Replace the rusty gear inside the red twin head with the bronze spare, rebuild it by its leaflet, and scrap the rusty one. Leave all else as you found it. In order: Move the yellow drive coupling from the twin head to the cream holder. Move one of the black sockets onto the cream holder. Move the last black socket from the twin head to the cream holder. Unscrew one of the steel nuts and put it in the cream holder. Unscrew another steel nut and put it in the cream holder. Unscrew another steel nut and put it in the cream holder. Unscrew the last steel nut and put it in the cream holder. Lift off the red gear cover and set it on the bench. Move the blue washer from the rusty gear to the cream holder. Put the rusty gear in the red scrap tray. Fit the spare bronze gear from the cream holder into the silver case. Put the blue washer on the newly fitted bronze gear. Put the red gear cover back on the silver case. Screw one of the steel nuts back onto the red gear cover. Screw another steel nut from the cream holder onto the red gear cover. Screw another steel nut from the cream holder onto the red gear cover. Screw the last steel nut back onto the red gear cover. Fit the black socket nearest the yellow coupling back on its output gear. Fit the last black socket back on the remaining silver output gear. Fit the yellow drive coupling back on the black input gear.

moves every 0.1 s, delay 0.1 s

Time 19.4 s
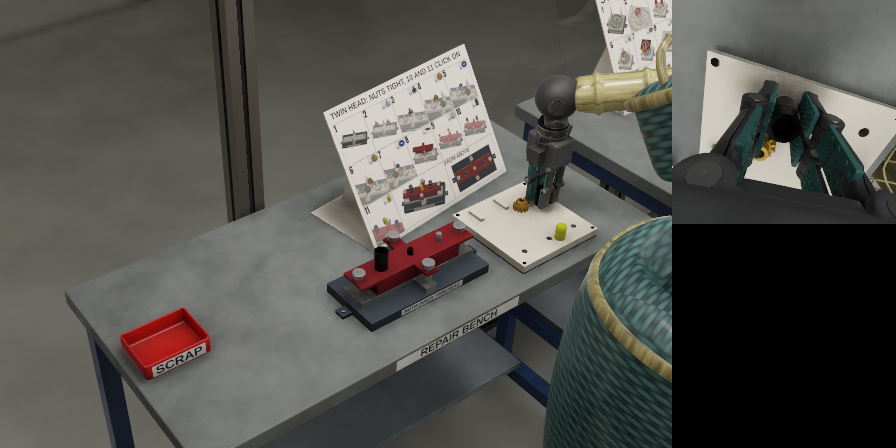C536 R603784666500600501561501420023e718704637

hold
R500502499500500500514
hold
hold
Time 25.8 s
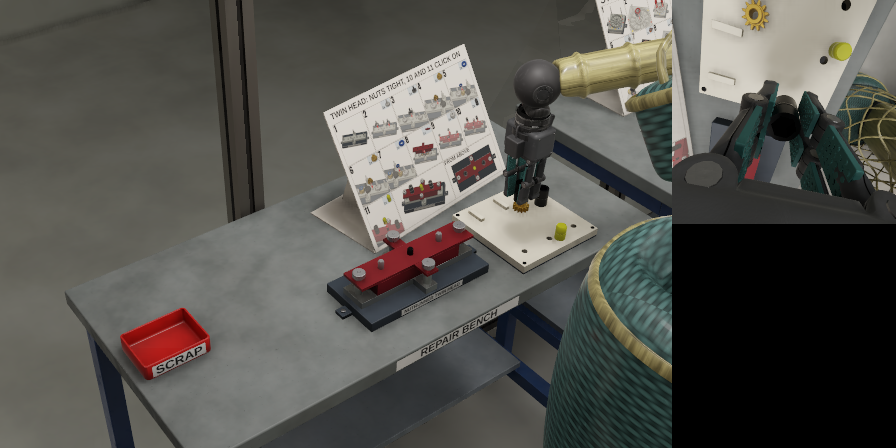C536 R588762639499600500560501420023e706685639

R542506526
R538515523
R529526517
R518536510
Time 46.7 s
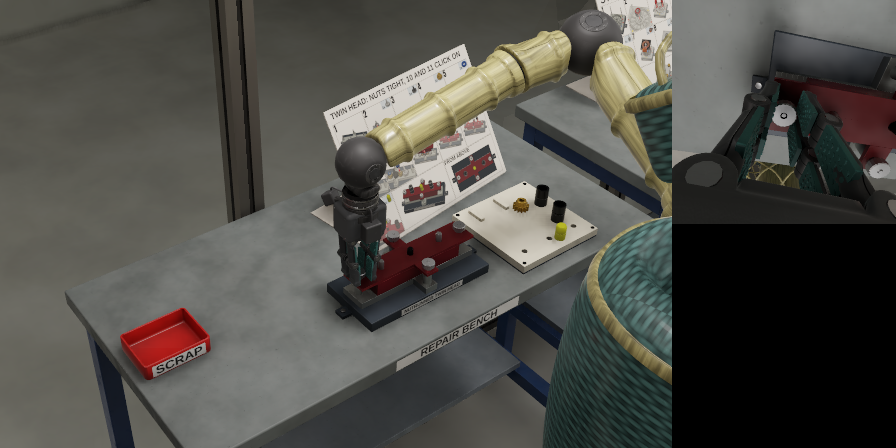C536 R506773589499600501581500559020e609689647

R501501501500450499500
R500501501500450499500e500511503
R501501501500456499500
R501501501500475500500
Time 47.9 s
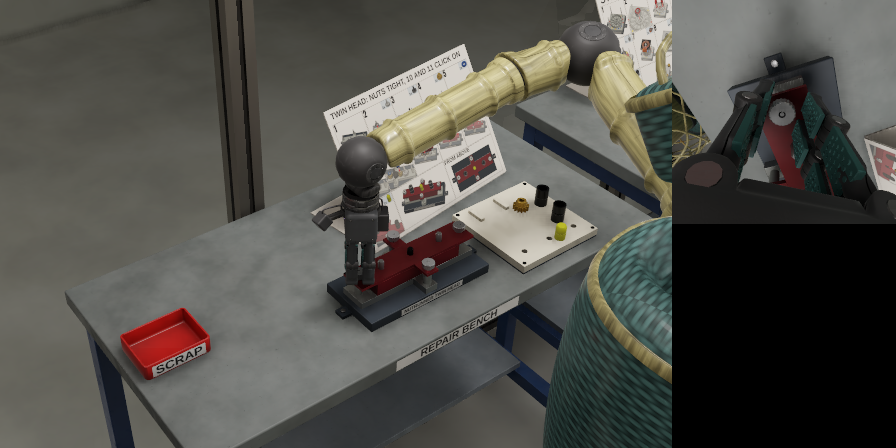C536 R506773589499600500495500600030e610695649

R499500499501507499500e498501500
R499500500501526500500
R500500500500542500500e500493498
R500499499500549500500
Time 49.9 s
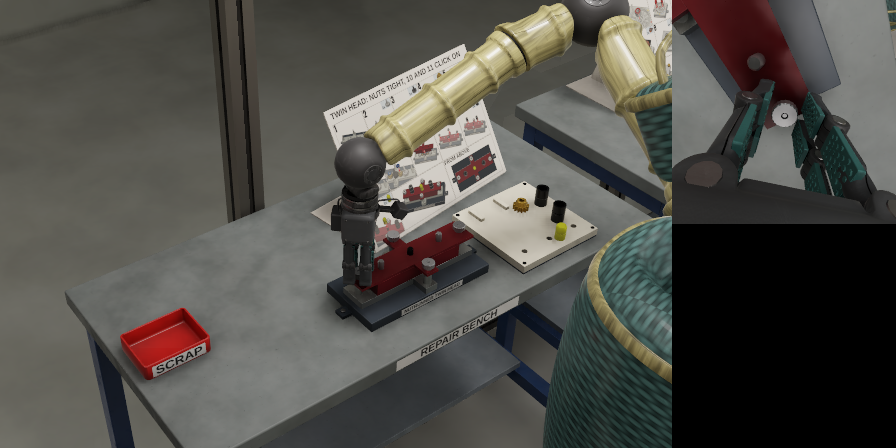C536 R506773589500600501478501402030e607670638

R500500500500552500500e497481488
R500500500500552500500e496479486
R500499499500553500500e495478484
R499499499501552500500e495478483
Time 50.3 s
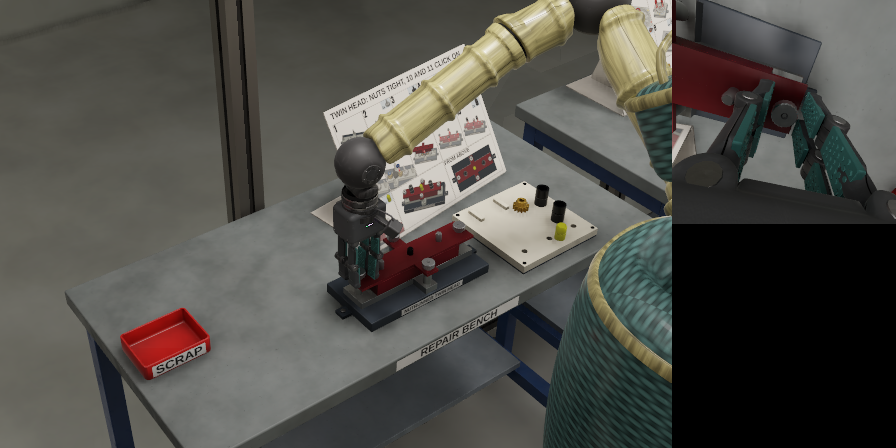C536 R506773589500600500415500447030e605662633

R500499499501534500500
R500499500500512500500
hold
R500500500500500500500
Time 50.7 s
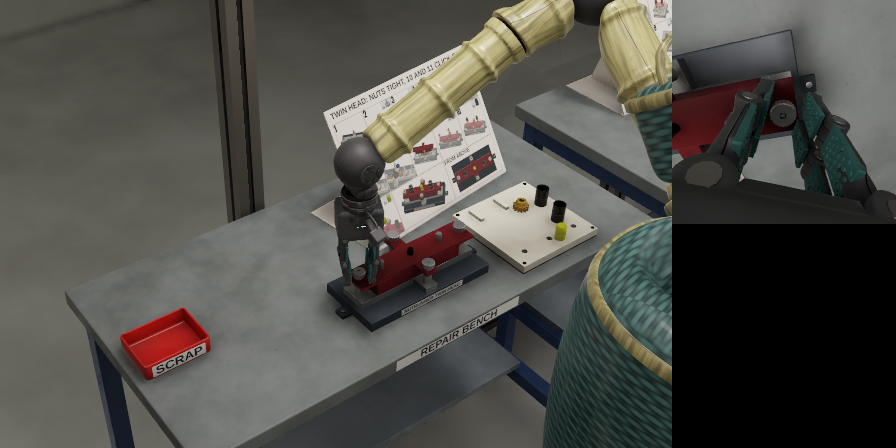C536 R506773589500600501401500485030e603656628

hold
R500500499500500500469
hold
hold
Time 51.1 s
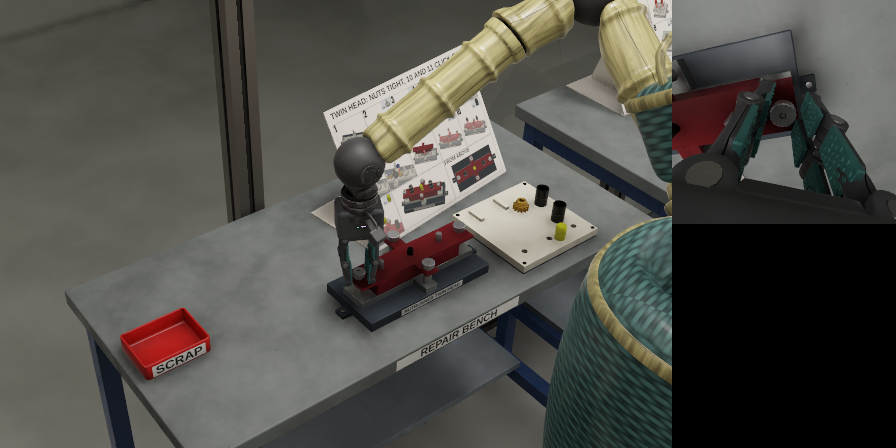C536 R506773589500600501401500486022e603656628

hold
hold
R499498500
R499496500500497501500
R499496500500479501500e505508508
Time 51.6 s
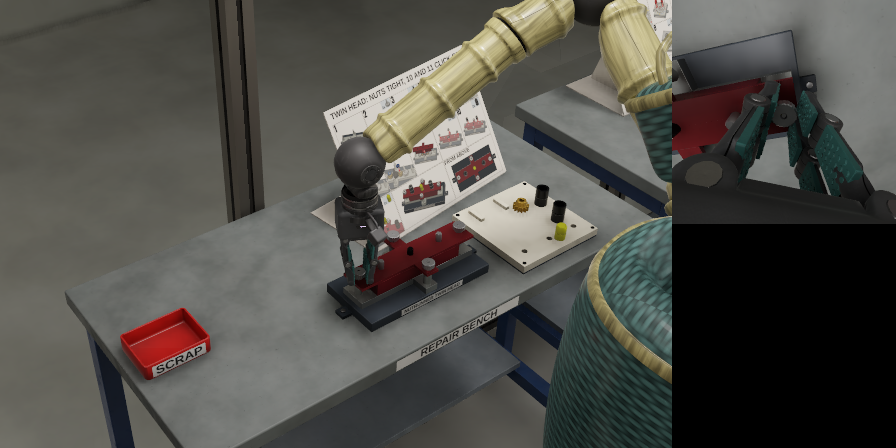C536 R506773589500600501401501485020e603656628

R500496500500458500500e506518515
R500496500500448500500e507521518
R500496500500446500500e506521516
R500496500500447500500e506520515
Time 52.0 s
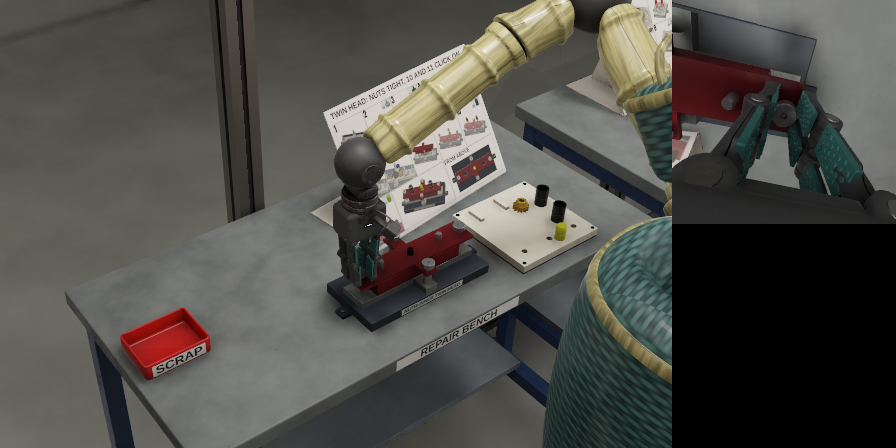C536 R506773589500600501422501438020e605662633

R500496501500448500500e505520513
R500496501500448500500e505518512
R500496501500448500500e504518511
R500496501500447500500e503517509
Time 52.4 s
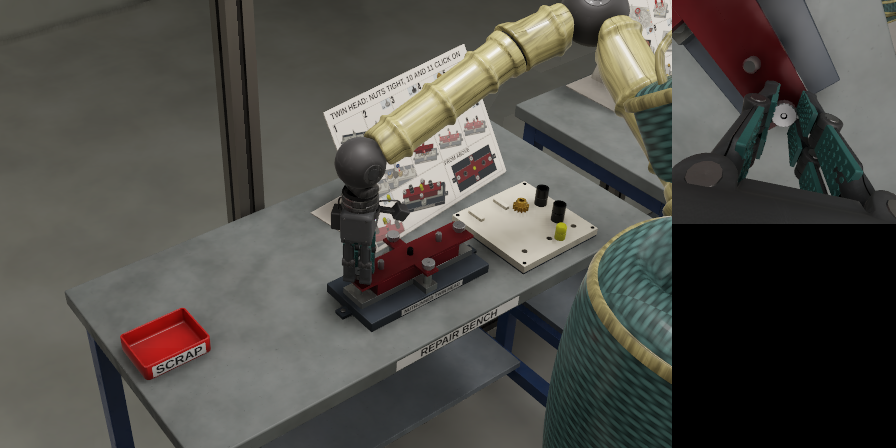C536 R506773589500600501490501401020e607671639

R500496501500448500500e503516508
R500496501500448499500e503516508
R500496501500448499500e502515507
R500497501500448500500e503514507
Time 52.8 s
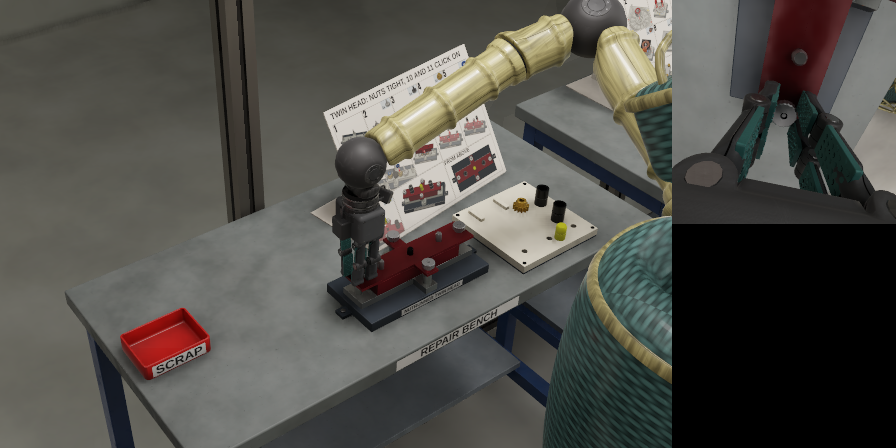C536 R506773589500600501564501423020e608679643

R500497501500447500500e502513506
R500497501500447499500e502513506
R500497500500448499500
R500497500500448499500e500512504
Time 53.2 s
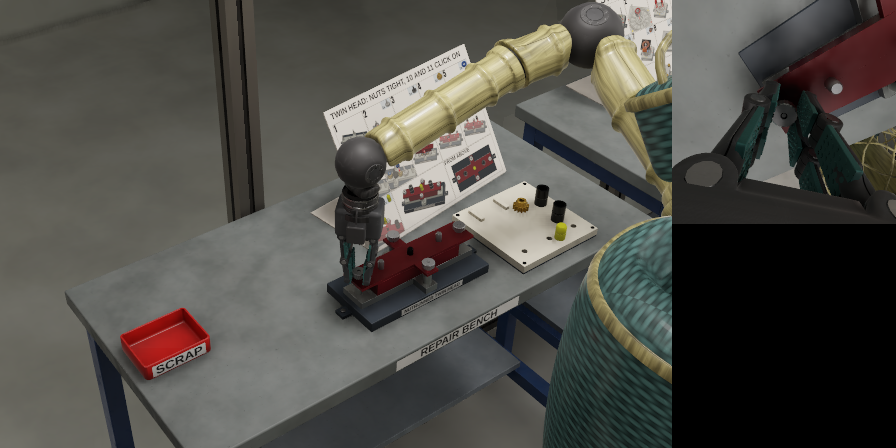C536 R506773589500600501600501493020e609685646

R500497500500449499500
R500497501500449499500e501511504
R500497501500450499500e501511504
R501497501500450499500e501512504
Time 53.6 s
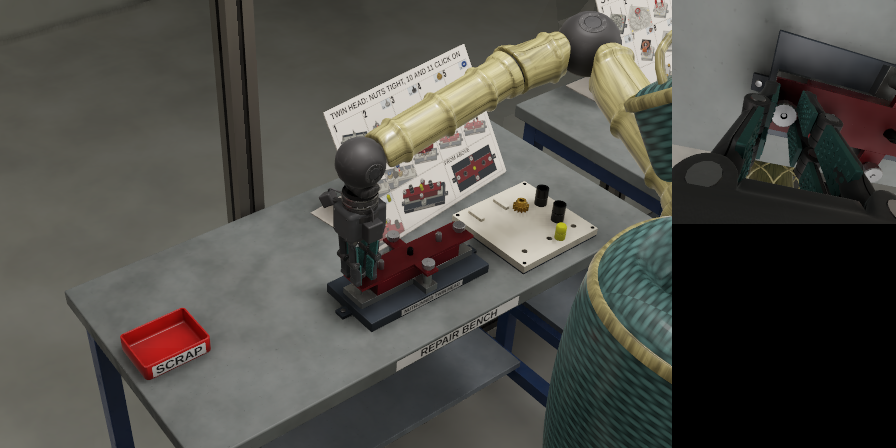C536 R506773589500600501576500565020e609691648

R501497501500450499500
R501497501500450499500e500508502
R501497501500463499500
R501500501500484500500
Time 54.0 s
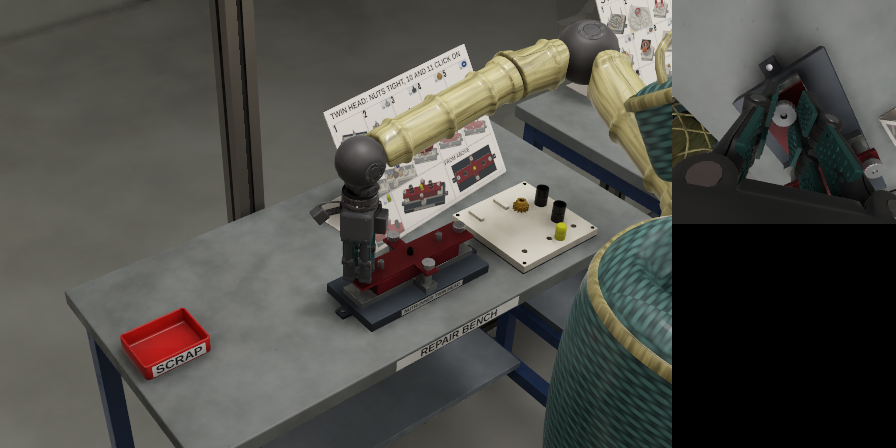C536 R506772589500600501510499599020e610695649

hold
R500501500
hold
R500496500500500499500
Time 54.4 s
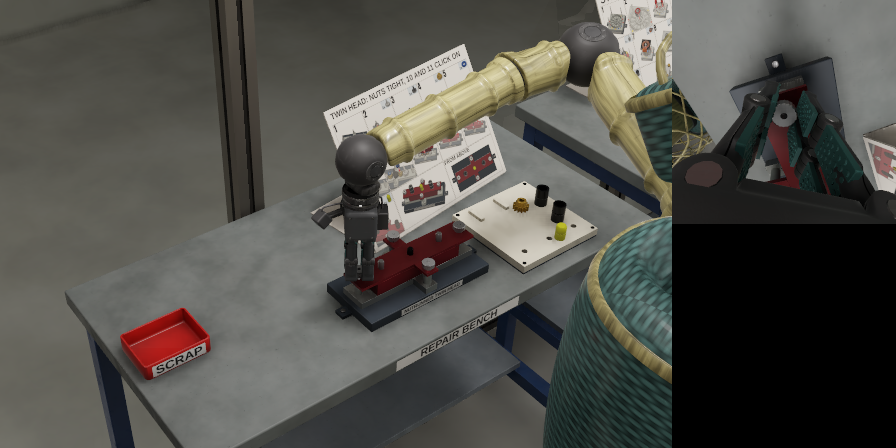C536 R506772589499600501496499600020e610696649

R501489500
R507485503501506500500e509493501
R516486509501515500500e520494505
R528490515500525500500e533493508
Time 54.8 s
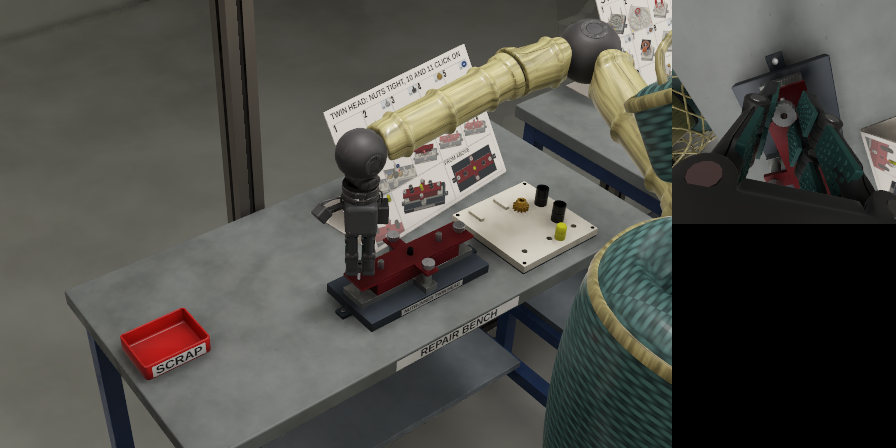C536 R507768590500600501499499600020e611694649

R539494521500535500500e545491509
R546498523500540500500e552493509
R547498524500541500500e553496507
R546499524500542500500e554498505
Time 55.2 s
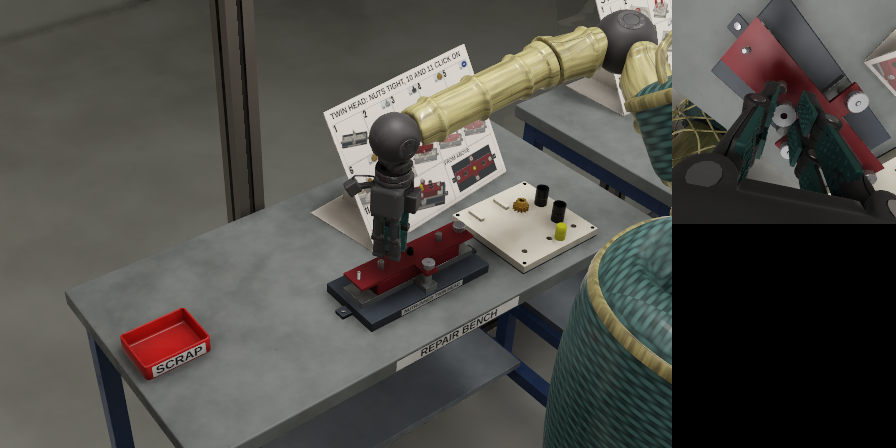C536 R523765598499600501545499589020e630691653

R546500524500542499500e555499503
R547500525500541499500e555501501
R547500525500542499500e557503499
R547500525500542500500e557505496
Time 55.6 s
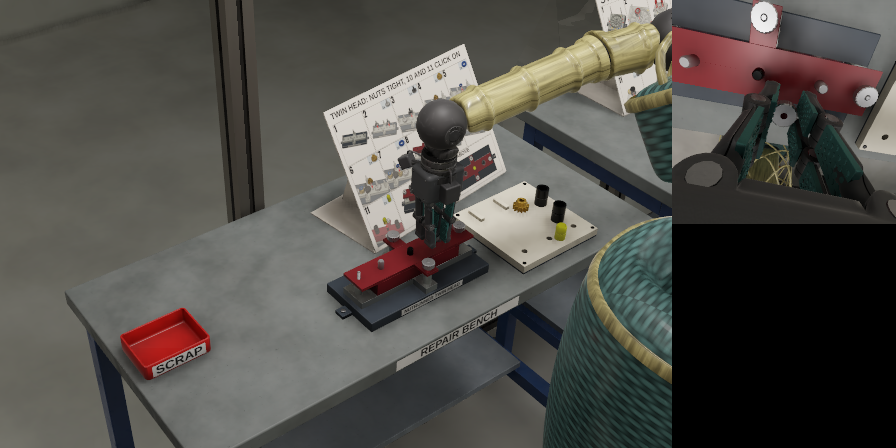C536 R543765609499600501589500545020e654691654

R546500525500542500500e557508494
R546499524500542499500e556510492
R546500524500541499500e554512489
R544506523500541499500e551515488
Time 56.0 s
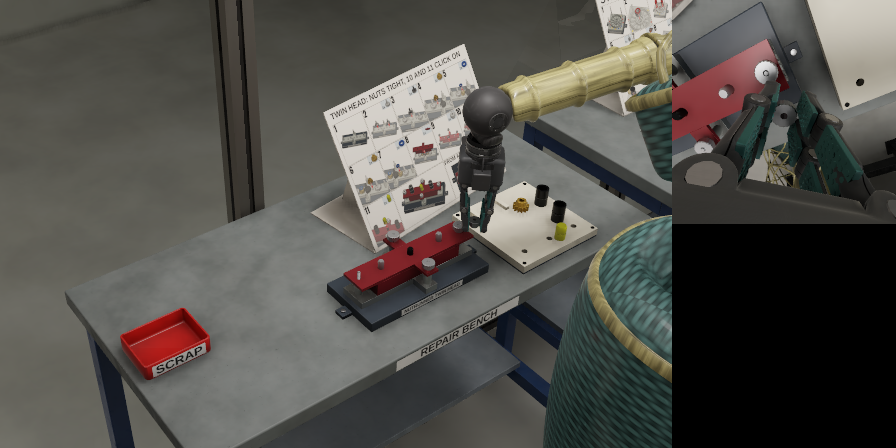C536 R564765620499600501599501483020e680694651

R540514521500542499500e546520489
R530524516500537499500
R520534510500528499500
R510535505501517499500
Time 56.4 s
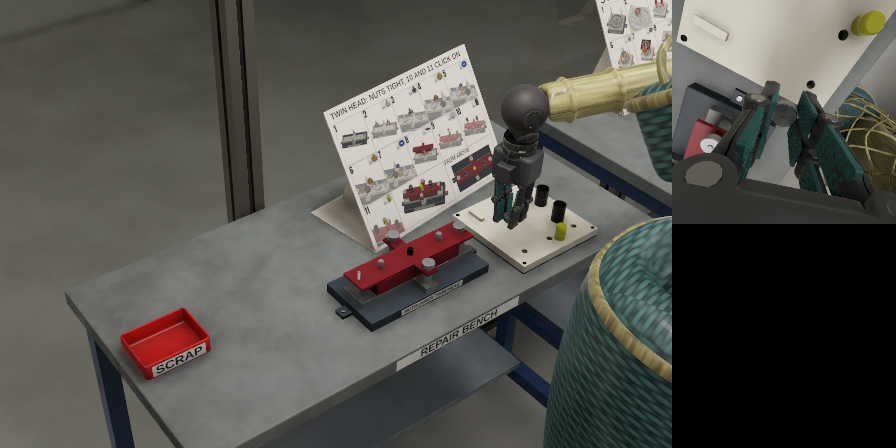C536 R581771629499600500572501430020e700703646

R503530502
R500522500
R499514499
R500507499
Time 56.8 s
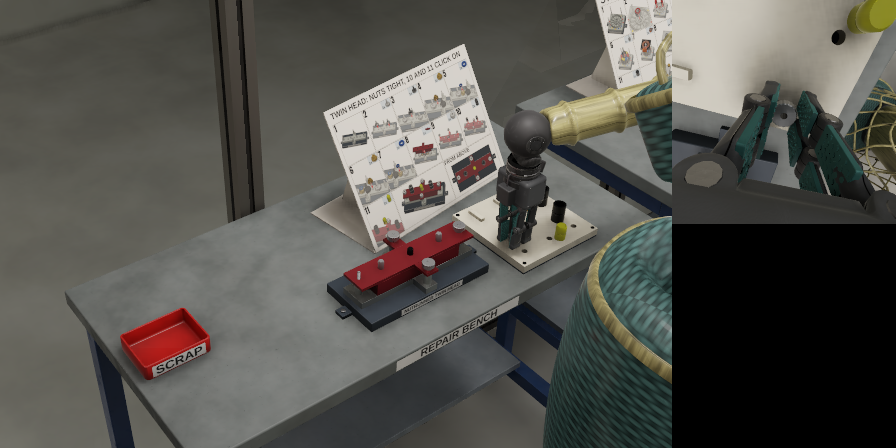C536 R583784630500600501560501420020e701706647

R499502499
hold
hold
R499502500500500500517
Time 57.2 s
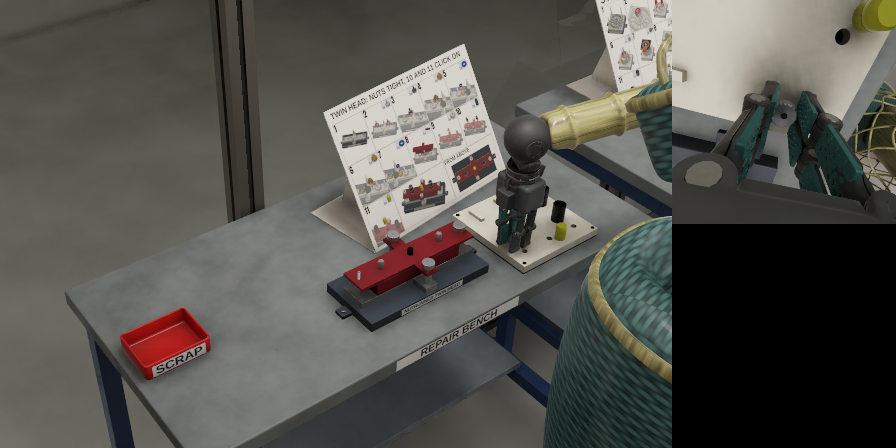C536 R583786630500600501560501420020e701707647

hold
hold
hold
R500496499
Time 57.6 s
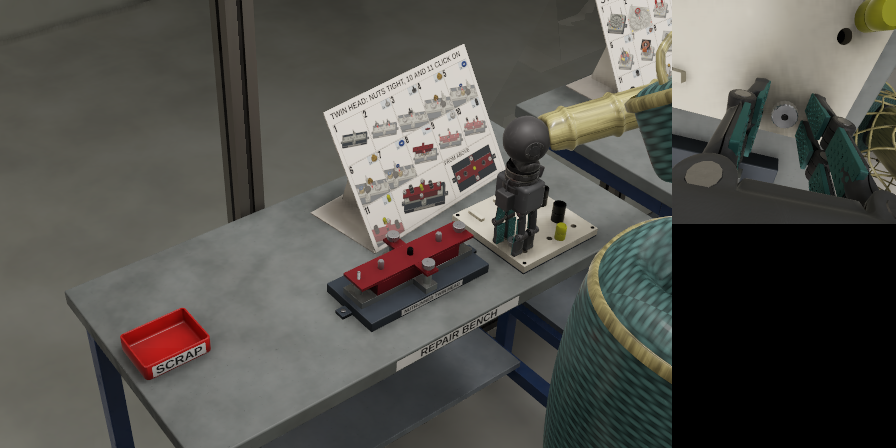C536 R583786630500600501560501420038e701707647

R500483499e504501499
R499472499500505500500e504496498
R499473499500523500500e502493498
R498478500500541500500
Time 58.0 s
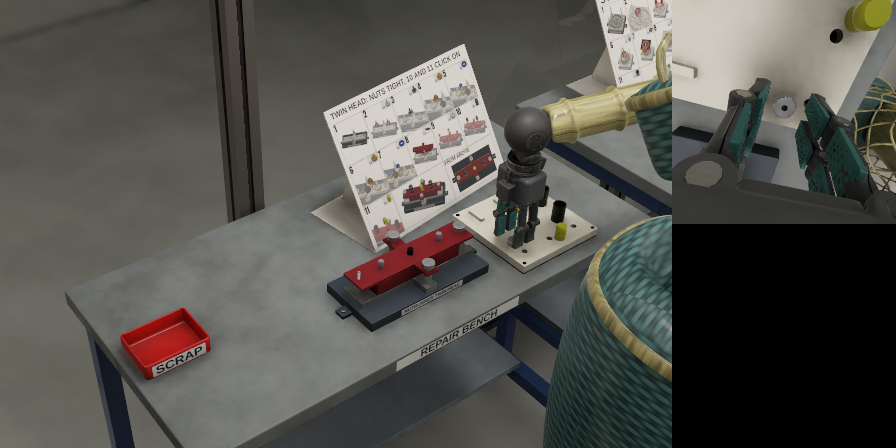C536 R583780630500600501558501419038e702706646

R496480500500548500500
R493480499500550500500
R489482497500550500500e489489502
R486485497500549500500
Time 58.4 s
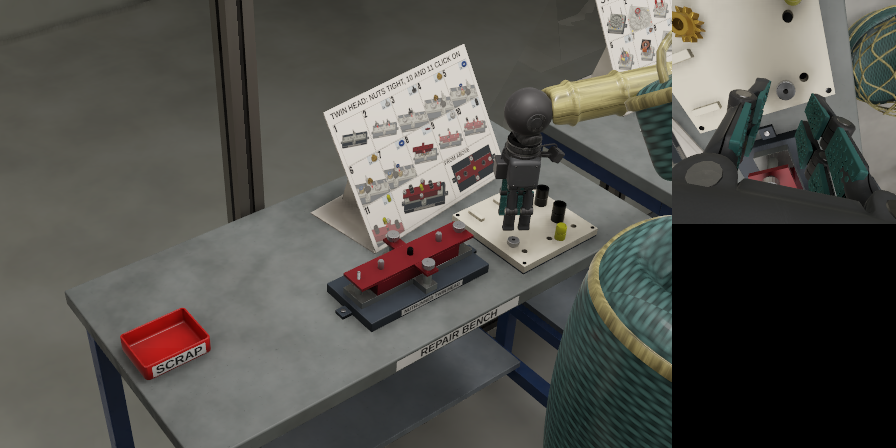C536 R581771630499600501494501400038e701701646

R484489497500549500500
R481491497500549500500e479485504
R479494496500548500500e477488505
R477497496500547500500e474485504
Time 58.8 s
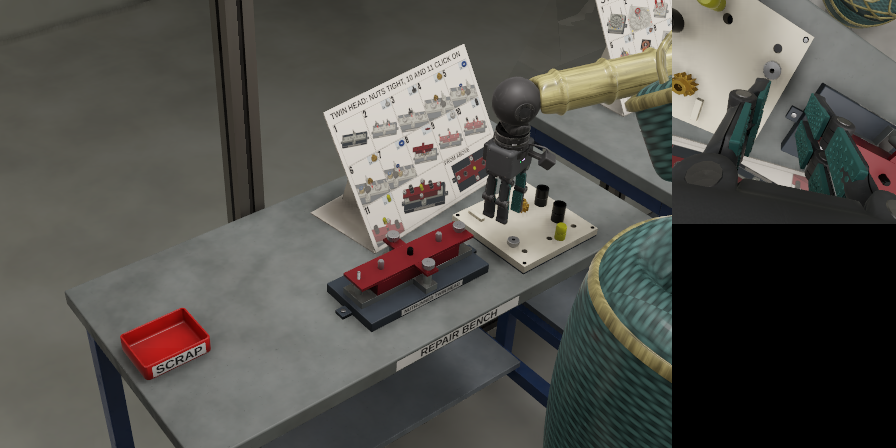C536 R575765629500600501428500431038e693695647

R477498496500547500500e475483503
R477499496501548500500e474485503
R477501495501549501500e476488503
R479503496500550501500e477487501
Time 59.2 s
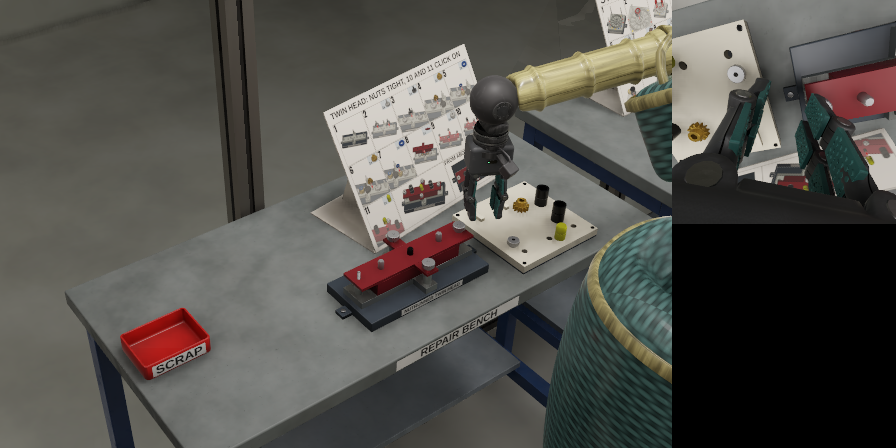C536 R565765627500600501400500496038e682689649

R482503497500550501500e479488500
R485504497500544500500e483492501
R489506498500536501500e487495500
R494511499501523501500e493499501
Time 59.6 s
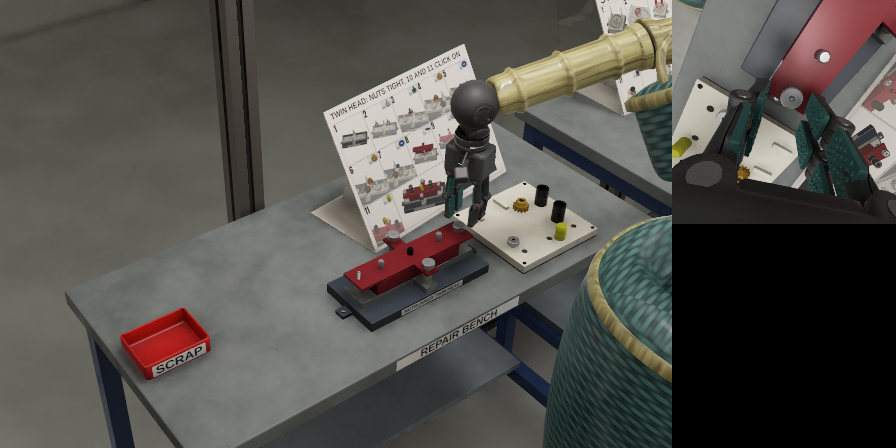C536 R557766626500600501423500564038e672684650

R498518499500510500500
R500518499
hold
hold
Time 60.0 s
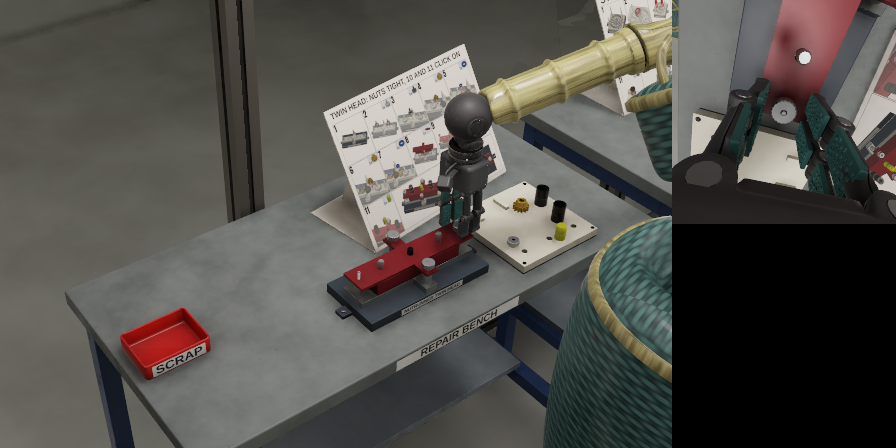C536 R555773626500600500438500579038e669684650

hold
hold
R499500500501500500462
hold
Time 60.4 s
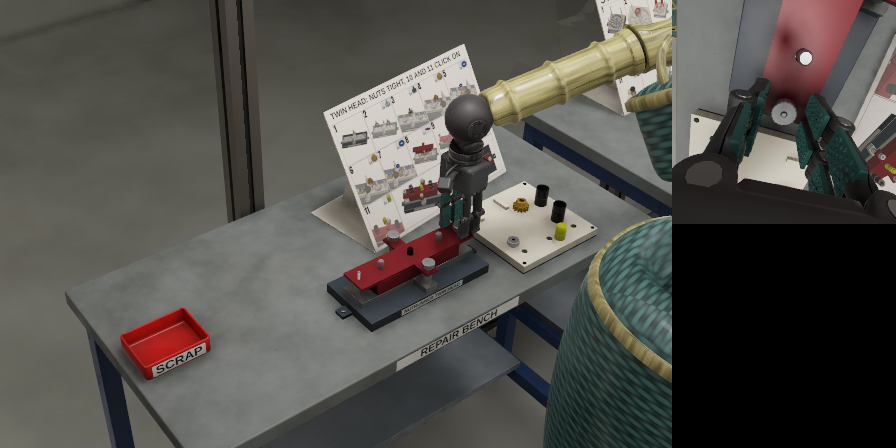C536 R555773626500600500438500578038e669684650

R500500499500500500500
hold
hold
hold
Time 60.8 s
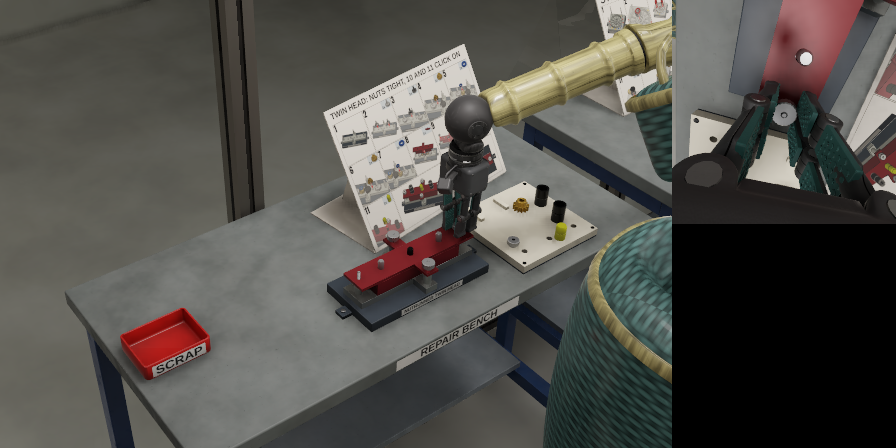C536 R555773626500600501438499579021e669684650

R500500500500489500500
R500500500500468500500e502506502
R500500500500454500500
R500500500500450500500e501508502
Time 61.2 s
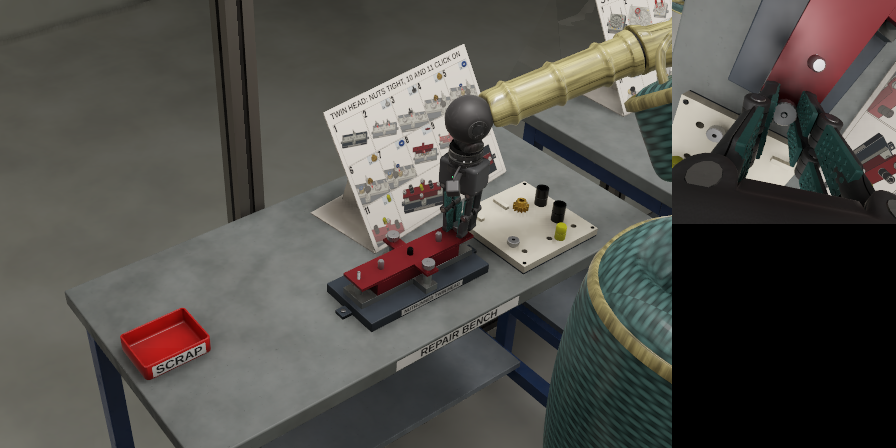C536 R555773626500600501417499555020e669685651

R500500500500450500500e502509502
R501500500500451500500e502509502
R501500500500451499500
R501500500500450499500e501507502
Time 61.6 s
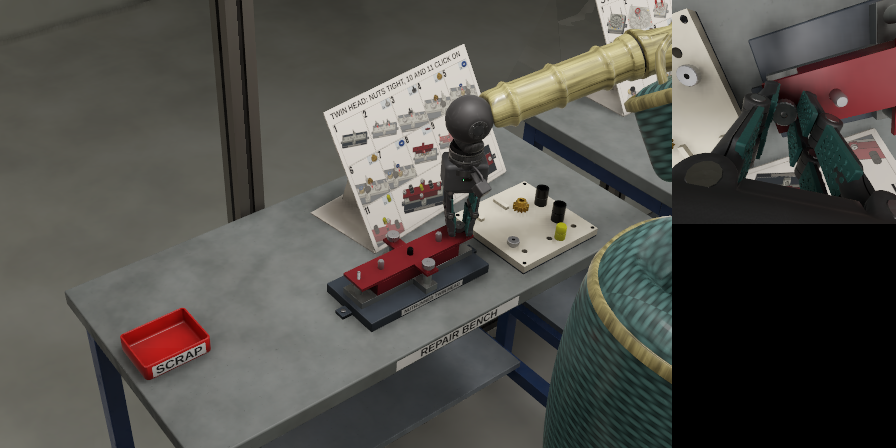C536 R555773626499600501401500484020e670689652

R501500500500449499500
R501500500500449499500e501507502
R501500500500450499500
R501500501500450499500e500507502
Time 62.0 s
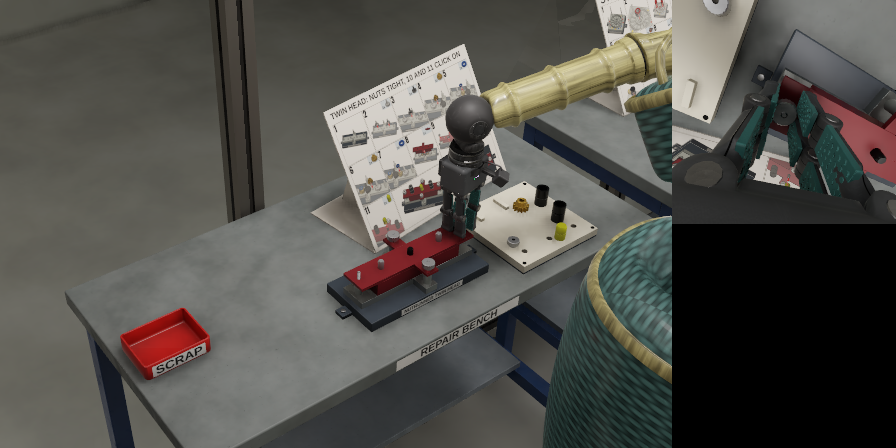C536 R555773625499600501441500420020e671691652

R502500501500450499500
R502500501500450499500e500506501
R502500501500450499500
R502500501500450499500e500505501
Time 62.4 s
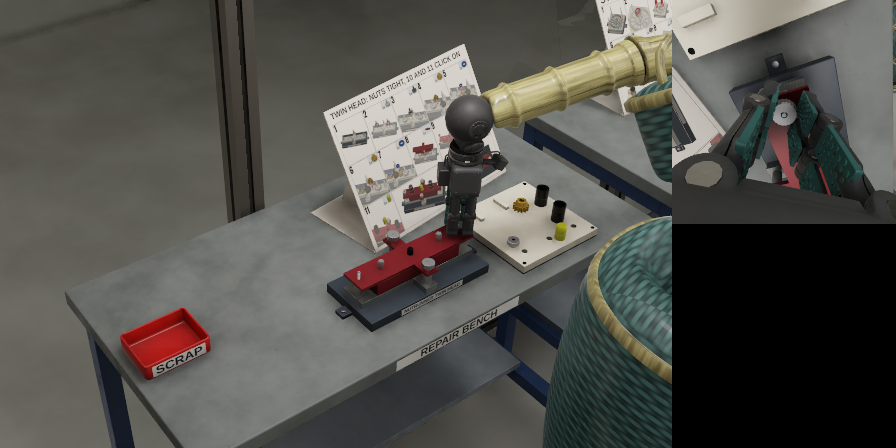C536 R555773625499600500512501401020e671694653

R502500501501450499500e500508502
R502500501501450499500
R502500502500450499500
R502500502500450499500e500505501
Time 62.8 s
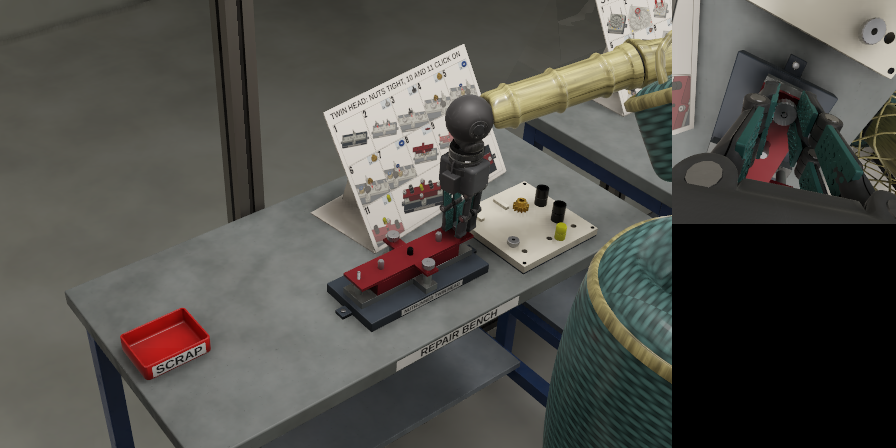C536 R555773625499600500578501437020e671697654

R501500502501450499500
R501500502501450499500e499504501
R501500502501450499500
R501500502500450499500e500506501
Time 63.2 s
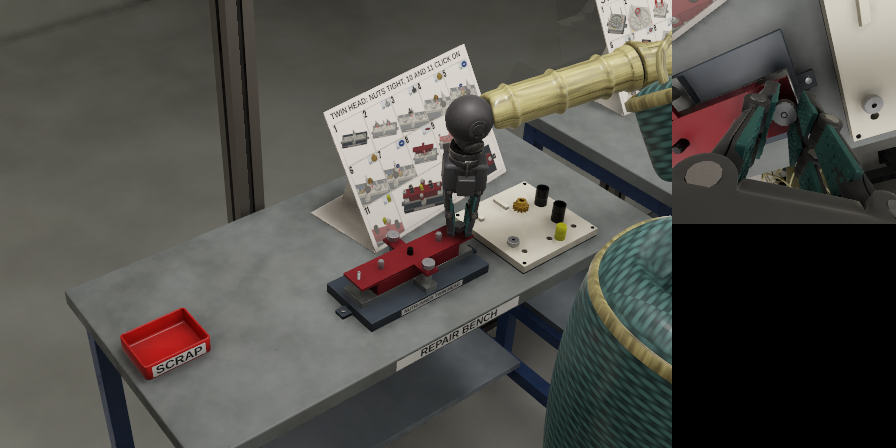C536 R555773625499600500600501508020e671698654

R501500502500450499500
R500500502500450500500e500505501
R500501501501450500500
R500501501501450500500e500505501
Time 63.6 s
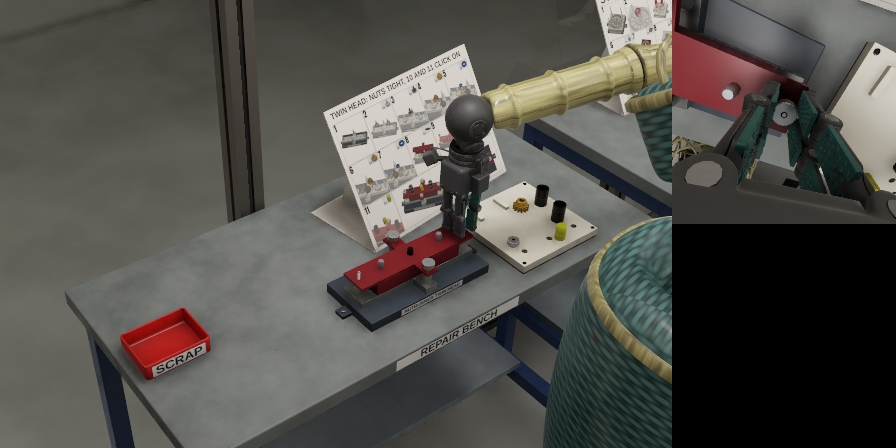C536 R555773625500600500567500574020e672700654

R500501501500453499500
R500501501500469499500
hold
hold
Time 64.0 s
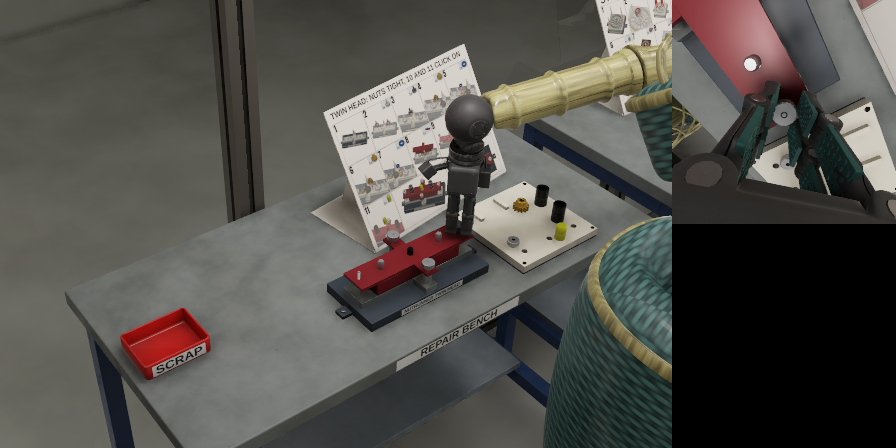C536 R555773625500600501517500599020e672701655

hold
R500501501500500500510
hold
hold
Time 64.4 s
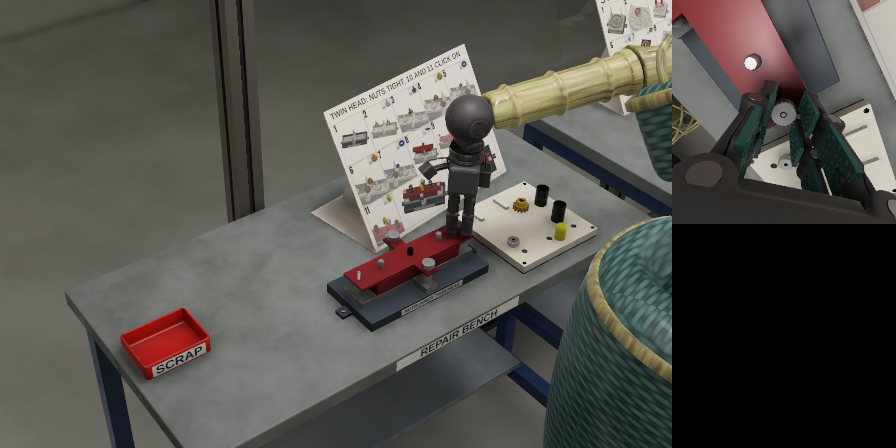C536 R555773626499600500516500599031e672701655

hold
R500499499501510500500e499501500
R500499499501530500500
R500500500500545500500e499496499
